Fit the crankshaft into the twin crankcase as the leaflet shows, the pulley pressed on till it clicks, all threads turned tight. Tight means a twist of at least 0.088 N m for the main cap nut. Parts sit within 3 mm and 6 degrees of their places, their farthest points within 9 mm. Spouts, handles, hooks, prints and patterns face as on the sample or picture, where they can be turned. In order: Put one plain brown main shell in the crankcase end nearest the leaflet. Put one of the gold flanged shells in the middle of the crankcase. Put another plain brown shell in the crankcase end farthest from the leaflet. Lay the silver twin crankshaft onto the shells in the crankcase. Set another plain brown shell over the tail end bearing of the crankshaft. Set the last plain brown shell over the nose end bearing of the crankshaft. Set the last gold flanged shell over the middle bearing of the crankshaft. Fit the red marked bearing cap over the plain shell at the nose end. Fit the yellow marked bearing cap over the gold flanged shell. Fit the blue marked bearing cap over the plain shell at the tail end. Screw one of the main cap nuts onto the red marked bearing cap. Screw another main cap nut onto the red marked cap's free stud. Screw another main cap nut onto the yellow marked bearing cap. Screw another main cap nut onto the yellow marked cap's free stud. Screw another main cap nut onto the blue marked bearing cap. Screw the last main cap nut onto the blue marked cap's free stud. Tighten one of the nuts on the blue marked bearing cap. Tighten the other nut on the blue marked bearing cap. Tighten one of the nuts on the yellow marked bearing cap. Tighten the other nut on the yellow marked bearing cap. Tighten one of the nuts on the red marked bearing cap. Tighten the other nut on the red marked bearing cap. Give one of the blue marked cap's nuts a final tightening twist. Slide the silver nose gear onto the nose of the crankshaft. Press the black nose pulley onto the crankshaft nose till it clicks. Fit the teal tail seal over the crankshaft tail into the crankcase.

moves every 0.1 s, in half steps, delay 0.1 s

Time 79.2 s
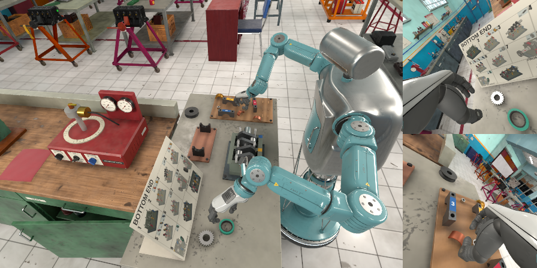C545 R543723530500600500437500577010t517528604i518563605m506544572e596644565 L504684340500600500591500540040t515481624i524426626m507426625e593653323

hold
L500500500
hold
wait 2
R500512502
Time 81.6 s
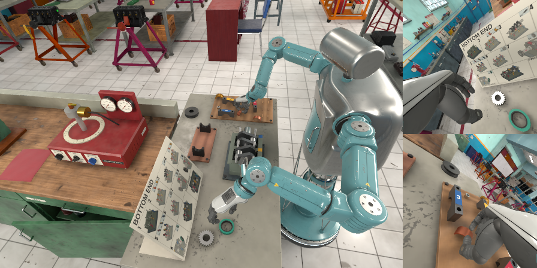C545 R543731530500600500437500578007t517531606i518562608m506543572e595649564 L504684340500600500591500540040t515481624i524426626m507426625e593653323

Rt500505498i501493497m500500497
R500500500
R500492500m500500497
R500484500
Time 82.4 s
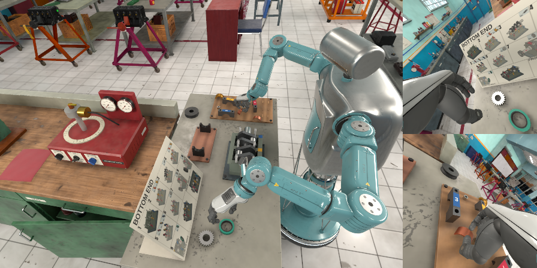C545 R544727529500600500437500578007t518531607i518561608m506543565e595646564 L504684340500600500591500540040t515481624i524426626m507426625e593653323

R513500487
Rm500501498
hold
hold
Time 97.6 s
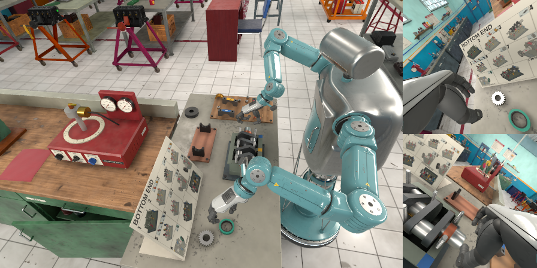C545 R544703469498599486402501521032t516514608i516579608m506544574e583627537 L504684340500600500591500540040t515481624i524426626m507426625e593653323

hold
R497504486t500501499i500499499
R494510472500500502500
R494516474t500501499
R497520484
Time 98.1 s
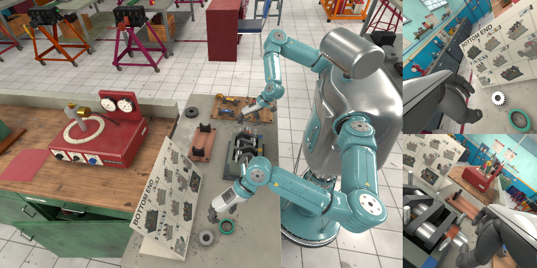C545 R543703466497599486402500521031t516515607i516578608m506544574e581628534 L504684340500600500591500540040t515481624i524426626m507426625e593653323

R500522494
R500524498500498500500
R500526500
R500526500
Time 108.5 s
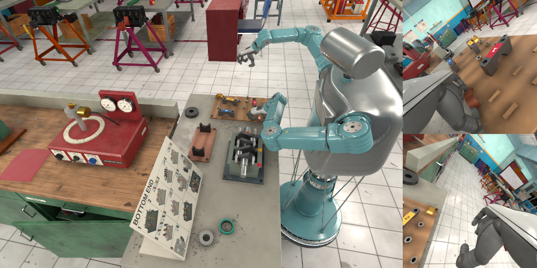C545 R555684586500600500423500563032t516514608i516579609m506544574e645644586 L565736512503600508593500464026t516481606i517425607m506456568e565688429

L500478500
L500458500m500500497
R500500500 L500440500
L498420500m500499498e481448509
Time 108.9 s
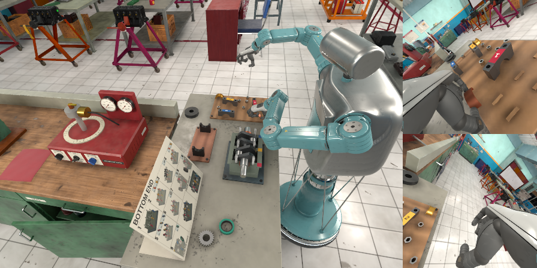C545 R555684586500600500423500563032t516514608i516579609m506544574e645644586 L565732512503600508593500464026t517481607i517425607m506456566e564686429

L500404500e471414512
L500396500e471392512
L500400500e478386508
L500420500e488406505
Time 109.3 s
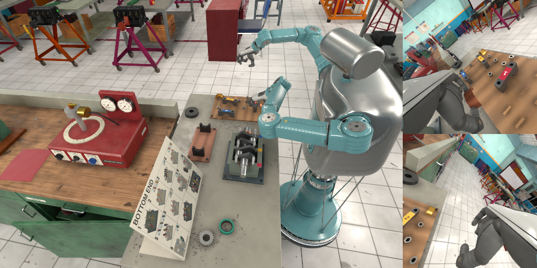C545 R555684586500600500423500563032t516514608i516579609m506544574e645644586 L564710512503600508593501464026t517481607i517425607m506455564e559670431

L500446500e496434502
L500472500e498460498
L500488500e500476500
Le500488500
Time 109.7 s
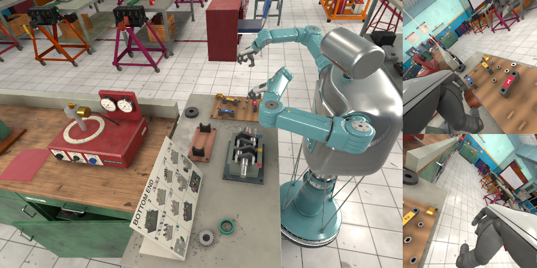C545 R555684586500600500423500563032t516514608i516579609m506544574e645644586 L565700512503600508593500464026t517481607i517425607m506455564e558655432

hold
hold
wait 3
L500502500
hold
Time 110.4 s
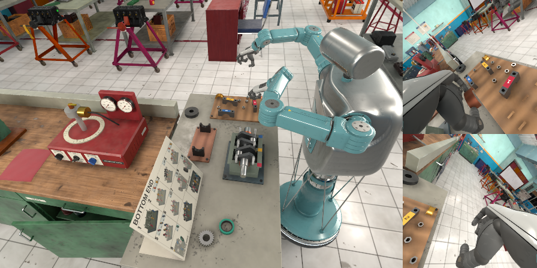C545 R555684586500600500423500563032t516514608i516579609m506544574e645644586 L565699512503600508593500464026t517481607i517425607m506455564e558653432

hold
hold
B500502505
B501510519
B501520536
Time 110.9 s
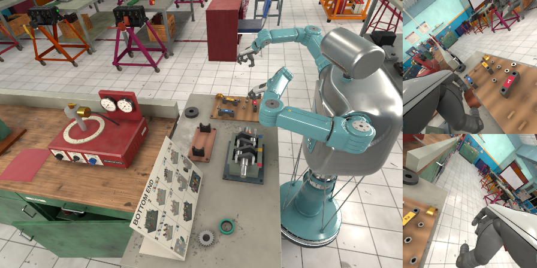C545 R554684585500600500422500563032t516514608i516579609m506544574e644644585 L564700512503600508594500465026t517481607i517425607m506455564e558653431

B501526546
B502526545
B502519532
B500508514
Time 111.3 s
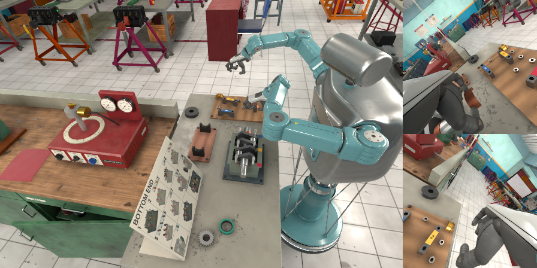C545 R535684561500600500415500553032t515514608i516579609m506544574e625644573 L554700490502600509597500477026t517481607i517425607m506455564e558653409

hold
hold
hold
hold
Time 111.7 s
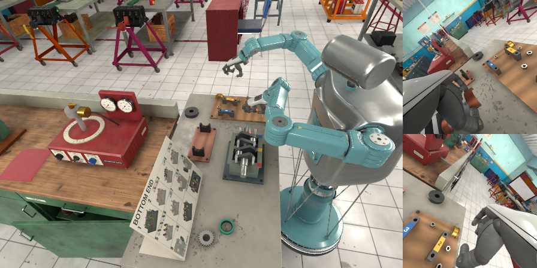C545 R532684558500600500414500551032t515514608i516579609m506544574e622644571 L553700486502600509598500479026t517481607i517425607m506455564e559653405

hold
hold
L495486484
L489474463
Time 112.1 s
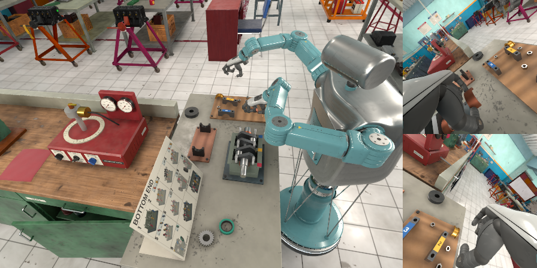C545 R532684557500600500414500551032t515514608i516579609m506544574e622644571 L553700486502600509598500479026t517481607i517425607m506455564e559653405

L481466433e481460433
L475464410e479452407
L470466394e482468391
L468474388e490484384
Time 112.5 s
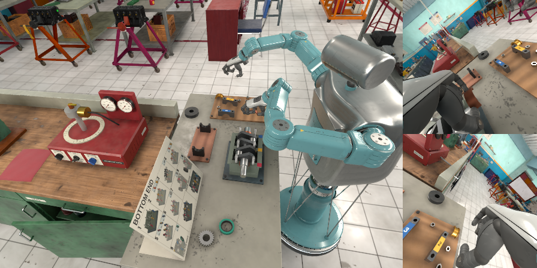C545 R532684557500600500414500551032t515514608i516579609m506544574e622644571 L549693473501600509598501479026t517481607i517425607m506455564e555647392

L466478386
L468482384
L468488384
L466494384
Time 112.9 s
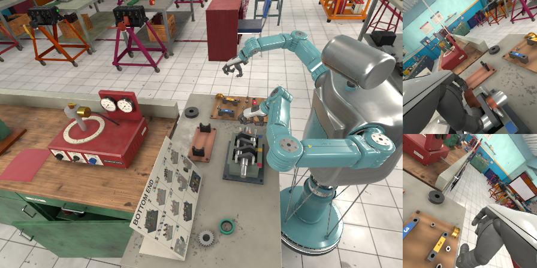C545 R532684557500600500414500551032t515514608i516579609m506544574e622644571 L542688449501600509598501479026t517481607i517425607m506455564e555645366

L466502386
L468510388
L470528396
L473542408
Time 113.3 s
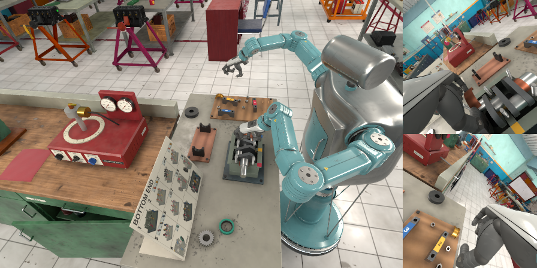C545 R532684557500600500414500551032t515514608i516579609m506544574e622644571 L535688424501600509598500479026t517481607i517425607m506455564e562649341

L482548439
L492544471
L497526492
L500508498
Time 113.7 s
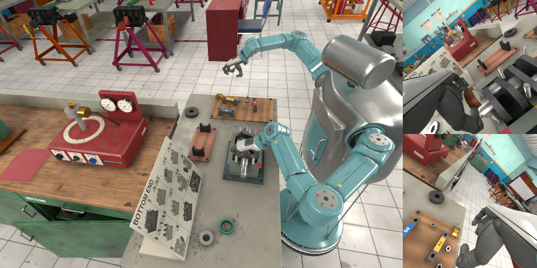C545 R532684557500600500414500551032t515514608i516579609m506544574e622644571 L531696411502600509598500479026t517481607i517425607m506455564e570655329

hold
L500500500
hold
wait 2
L500518502502498498500
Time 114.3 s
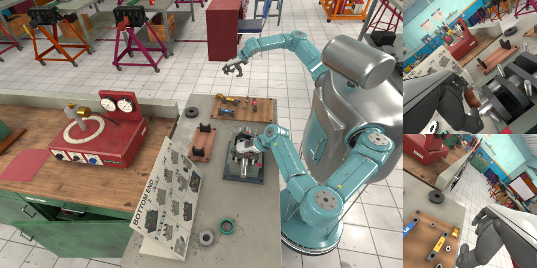C545 R532684557500600500414500551032t515514608i516579609m506544574e622644571 L531699410502600509598500479026t517481607i517425607m506455564e571656329

L500538504504498496500
L500550504
L500548504
L502538502
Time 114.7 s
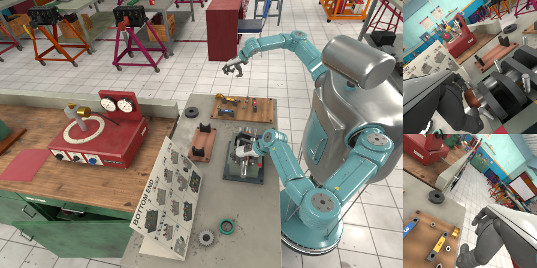C545 R532684557500600500414500551032t515514608i516579609m506544574e622644571 L531707411504599510598499480026t517481607i517425607m506455564e571659329

L500528500
L500524500
L500520500t499495499i500504500m500500499
L500512500t500498500i500502500
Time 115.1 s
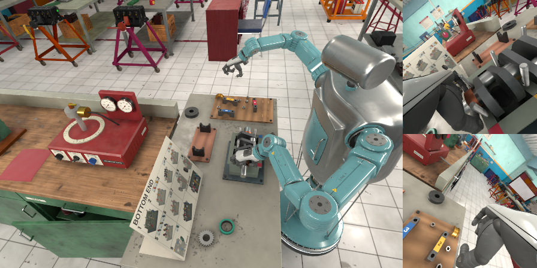C545 R532684557500600500414500551032t515514608i516579609m506544574e622644571 L532713411503599510598499480026t517481607i517425607m506455564e571663329

Lt500501500i500499500m500500501
Lt499502500m500500501
Li500498500
Lt500503501i500497500
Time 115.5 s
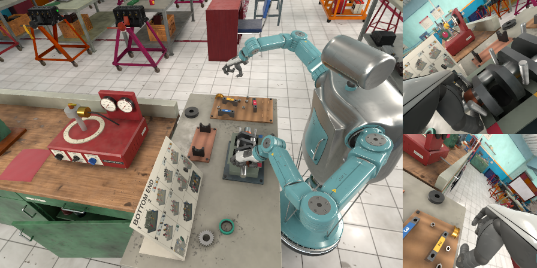C545 R532684557500600500414500551032t515514608i516579609m506544574e622644571 L531714411503599510598499480028t516483607i517424607m506455564e571664329

Lt500503502i499497501
Lt500502501m500500501
Lm500501505
hold
hold
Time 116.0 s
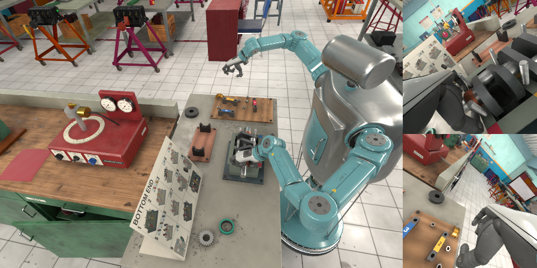C545 R532684557500600500414500551032t515514608i516579609m506544574e622644571 L531714411503599510598499480032t516485608i516421608m506456565e571664329

L499502490504500500500
L497502480506500502500t500497499i500503499m500500506
L497500484t501495498i501505499
L498500494502500500500
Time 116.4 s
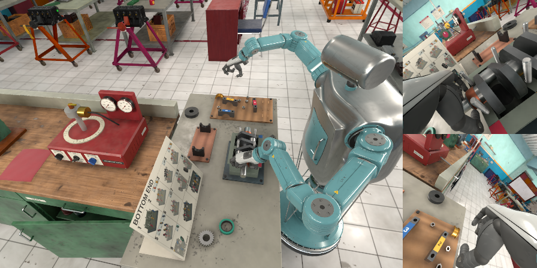C545 R532684557500600500414500551032t515514608i516579609m506544574e622644571 L531714409503599512598499480031t516485608i516422608m506456570e573664327

Lt500498499i500502499m500500501
L500500500t500497499i500503499m500500498
Lt500501500i500501500m500500499
Lt500498500i500503500
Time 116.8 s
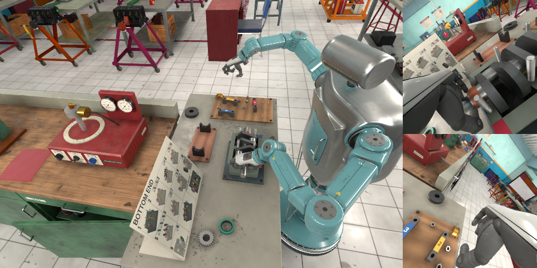C545 R532684557500600500414500551032t515514608i516579609m506544574e622644571 L531714409503599513598500480025t516481606i516426607m506456574e574664326

L500500506t501500501i500499501m500500501
L501500510e492494507
L503500512m500500501
L503500512
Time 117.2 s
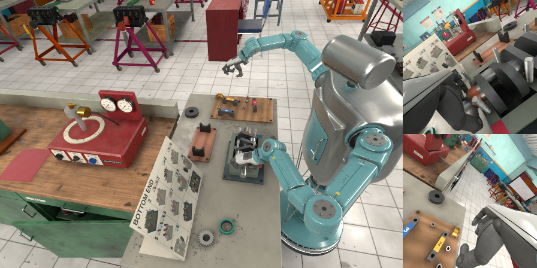C545 R532684557500600500414500551032t515514608i516579609m506544574e622644571 L531714409503599513598500480023t517480607i517427608m506456574e573664327

hold
hold
hold
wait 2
L500494494t499505501i499495501
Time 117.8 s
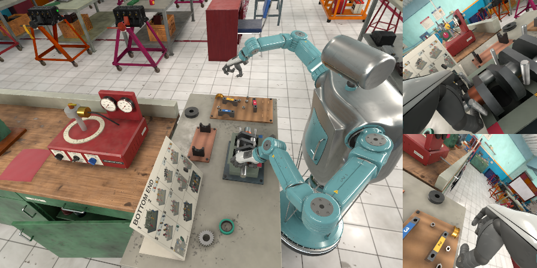C545 R532684557500600500414500551032t515514608i516579609m506544574e622644571 L531714411503599513598500480024t517480607i517426608m506457574e572664328

L497484488
L495468482
L494456478i500498500
L496454478
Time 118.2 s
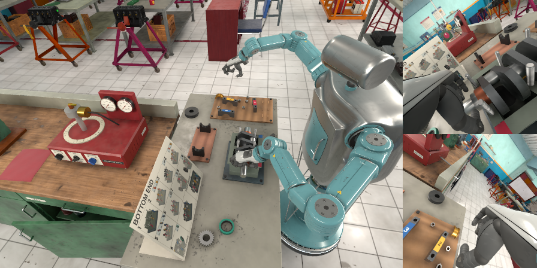C545 R532684557500600500414500551032t515514608i516579609m506544574e622644571 L531709408503599513598500480031t516485608i516422609m506456574e573662326

L497462482
L497478492
hold
L500500500
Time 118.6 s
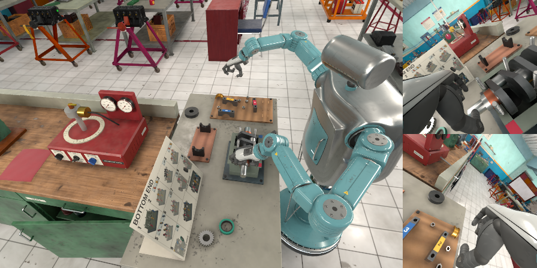C545 R532684557500600500414500551032t515514608i516579609m506544574e622644571 L530703405503599513598500480032t516485608i516421609m506456574e575658323

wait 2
R496508504500508500500t501505499i501495499 L500478498
R491520509500520500500 L500454494
R481536515500536500500 L497430486500498500500e504462498
R476548522500550500500i500499500 L494418474498494498500e508456493
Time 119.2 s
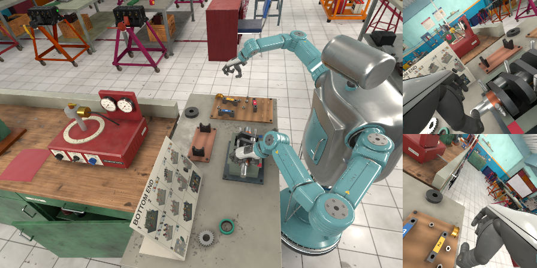C545 R531686558500600500416500554029t516516607i516577608m506544574e620644570 L530699405503599513598500480032t516485608i516421609m506456574e576656323

R470562528500560500500t500501499i500497499m500500499 L488422451496488498500e519460485
R466568531502566500500t500501500i500498500m501500500 L485442429494484498500
R464570531502570502500 L482474413494480500500
R464572529502572502500t500503499i500497499m500500498 L479500405494478500500
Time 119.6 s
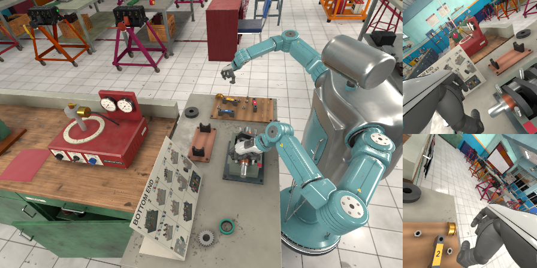C545 R525699564501600500448501585023t516520606i517573607m506544574e607641566 L528682395503599511599499488032t516485608i516421609m506456574e580648320

R464574531500570502500t500499500i500499500m499500500 L479516403492478499500
R466570531500568500500t501500500i500501500m500500501 L479522405492478499500
R468562528502562500500t500499501 L479526405492476501500
R474552524502554502500 L481522403492478501500
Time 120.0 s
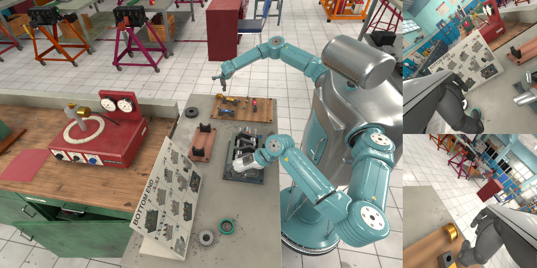C545 R518712569500600499491501600022t516521606i517571607m506544573e588646555 L524684377502600507600498502032t516485608i516421609m506456574e589650313

R481536517502538502500 L481510403492478501500
R489522511500524502500 L481496409494478500500
R494510506500512500500 L485488429494482502500
L491484453496490502500
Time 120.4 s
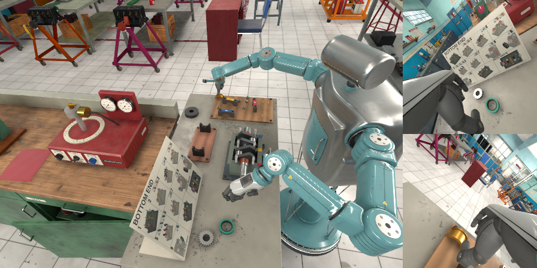C545 R513723574500600499527501596023t516520607i517573607m507544575e577654545 L519687354501600502598499521032t516485608i516421609m506456574e596652309

L494488476498494500500
L497494492
hold
R500500500
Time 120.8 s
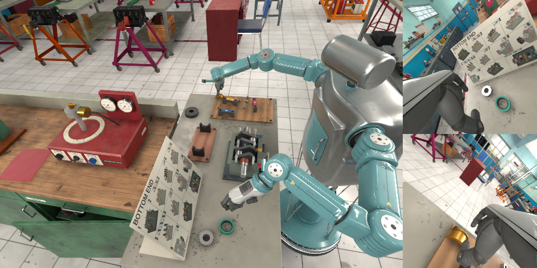C545 R513723574500600500529500596023t516520607i517573607m507544575e576655543 L518684347500600500597500526032t516485608i516421609m506456574e598652308

hold
hold
R500510502
R500520502502498500500
R500524500
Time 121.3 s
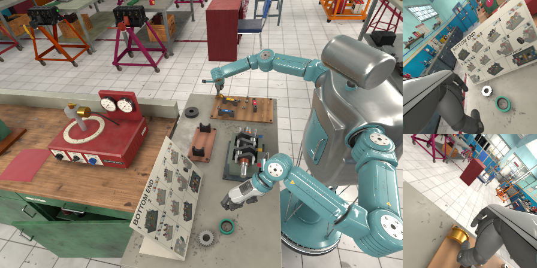C545 R513725574500600500528500596023t516520607i517573607m507544575e576655543 L518684347500600500597500526032t516485608i516421609m506456574e597652308

R500522500
R500520500
R500518500t500503499i500497500
R500512500t501505499i501495500
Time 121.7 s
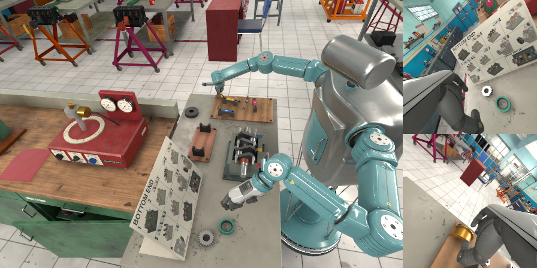C545 R513729574500600501528499596023t516520607i517573607m507544575e575658543 L518684347500600500597500526032t516485608i516421609m506456574e597652308

hold
Rt501504500i501495500
R500500500i500495500
hold
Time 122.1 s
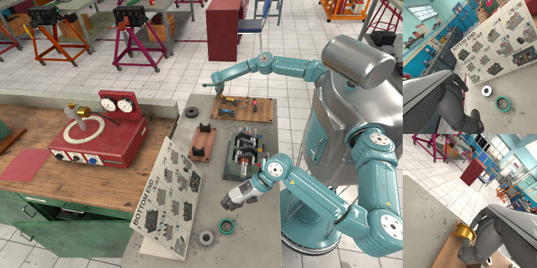C545 R513730574500600501528499596015t517526606i518567607m507544575e575659542 L518684347500600500597500526032t516485608i516421609m506456574e597652308

Rt500502500
Rt499499500m500500499
Rt500503498i501496498m500500497
Rt500506498i501493497
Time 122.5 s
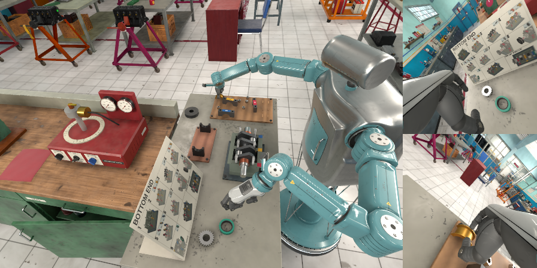C545 R513730574500600501528499596013t517526606i517565608m507544574e575659542 L518684347500600500597500526032t516485608i516421609m506456574e597652308

Ri501493497m500500497
Rt501508498i502491497m500500497
Rt501508497m500500497
R500502500m500500497
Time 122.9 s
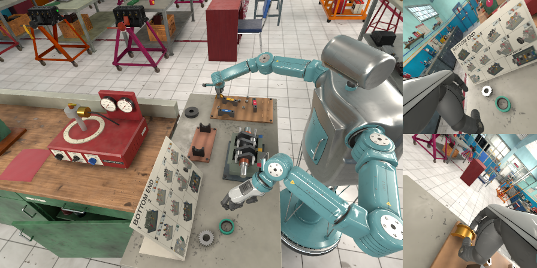C545 R513730574500600501528499596012t517527607i518565608m507544570e575659542 L518684347500600500597500526032t516485608i516421609m506456574e597652308

Rm500500497
R500500500 L500500500
R500490500m500500497
R500474498
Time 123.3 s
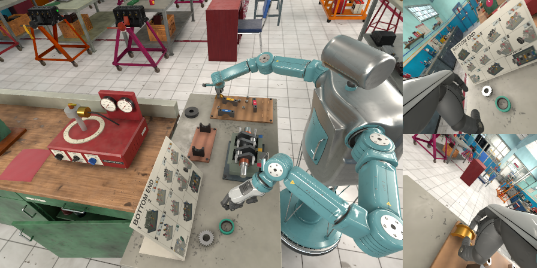C545 R513730574500600501528499596012t518528607i519565608m507544567e575659542 L518684347500600500597500526032t516485608i516421609m506456574e597652308

R501448492500496502500m500500497
R505426482500488500500
R507408459500472500500
R511402435500456500500i501490495m500501499e545428541
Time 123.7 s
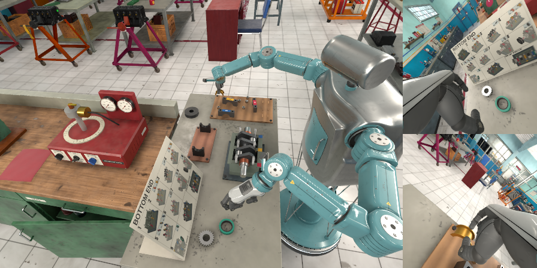C545 R513718571500600501521499598012t518528607i519565608m507544564e578653546 L518684347500600500597500526032t516485608i516421609m506456574e598652308

R516412415500442500500 Le500492500
R519426400498434498500
R518440394498428498500
R518452392500426498500
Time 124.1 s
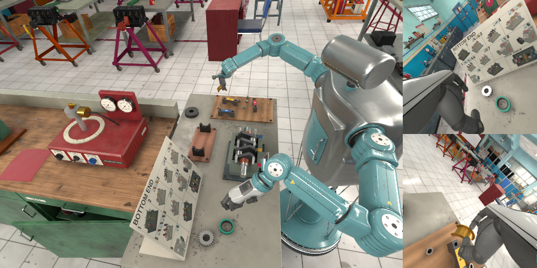C545 R517700553499600501478499598012t518528607i518564608m507545563e589640555 L518684347500600500597500526032t516485608i516421609m506456574e598651308

R518462390500426498500
R518468390498428498500e521480509
R518474390498428498500
R518478390498426498500
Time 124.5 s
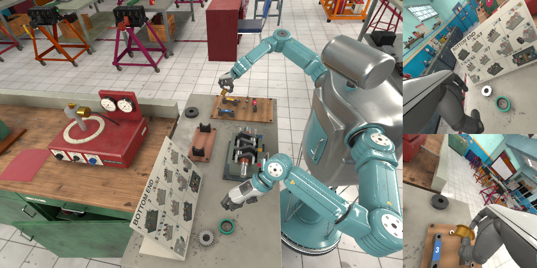C545 R521692530499600501431499573012t518528607i518564608m507545563e595636558 L518684347500600500597500526032t516485608i516421609m506456574e598651308

R516482391498426498500
R516486393498426498500e498488494
R518488390500426500500
R518490390498426500500
